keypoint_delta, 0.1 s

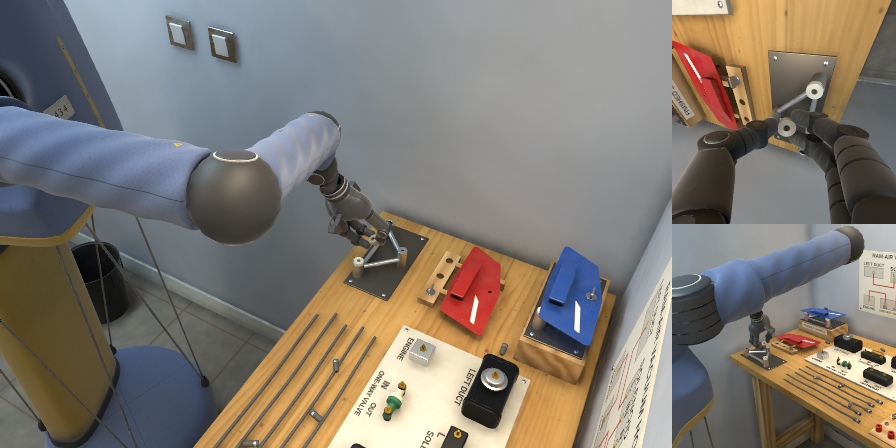R 92 950 1023, 47 87 13, -79 35 51, 13, tips 0 -18 176, 15 18 178, -15 18 178. Base. Camera 1067, 0 66 75, 100 0 0

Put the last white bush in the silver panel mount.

R521497549477511512497500498t500509497i500493498m500493498 B500500500
